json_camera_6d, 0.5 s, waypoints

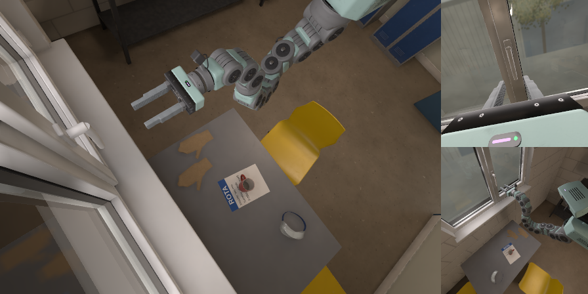R -188 -80 554, -80 55 -25, -59 -80 14, 48. Base. Camera 2171, 19 -31 -93
{"arm": {"position": [-0.188, -0.080, 0.554], "rotation": [0.121, -0.257, -0.959, -0.587, -0.798, 0.140], "gripper": 0.048}, "base": [0.000, 0.000, 0.000]}

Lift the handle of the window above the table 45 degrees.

{"arm": {"position": [-0.293, -0.006, 0.529], "rotation": [0.123, -0.258, -0.958, -0.587, -0.797, 0.139], "gripper": 0.048}, "base": [0.000, 0.000, 0.000]}
